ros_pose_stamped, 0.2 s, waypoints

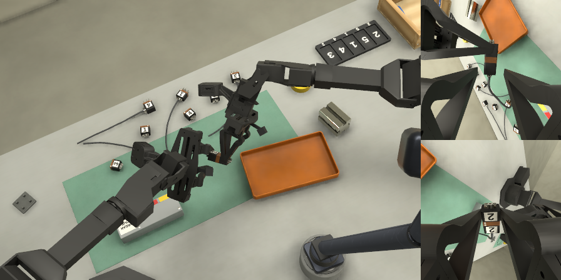R 247 126 185, -40 62 -68, -54 44 71, 24. L 251 168 196, 38 -57 -73, -56 49 -67, 38. Camera -310 275 1227, 50 -11 -86, -35 -93 -9
right_pose: {position: {x: 0.2469, y: 0.1257, z: 0.1852}, orientation: {x: 0.353, y: -0.846, z: -0.393, w: 0.070}}
right_gripper: {position: 0.0243}
left_pose: {position: {x: 0.2509, y: 0.1676, z: 0.1957}, orientation: {x: -0.356, y: 0.859, z: -0.361, w: 0.072}}
left_gripper: {position: 0.0381}

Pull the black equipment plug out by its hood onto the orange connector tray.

right_pose: {position: {x: 0.2468, y: 0.1255, z: 0.1852}, orientation: {x: 0.354, y: -0.846, z: -0.393, w: 0.070}}
right_gripper: {position: 0.0143}
left_pose: {position: {x: 0.2548, y: 0.1619, z: 0.1877}, orientation: {x: -0.357, y: 0.858, z: -0.362, w: 0.073}}
